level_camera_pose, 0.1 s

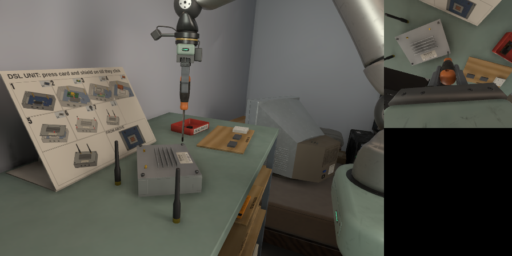R -16 96 760, 0 100 0, 2 0 100, 31. Base. Camera 322, 1 28 96, 100 -4 0
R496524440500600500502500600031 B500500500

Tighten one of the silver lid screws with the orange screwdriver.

R496524440500600500453500588022
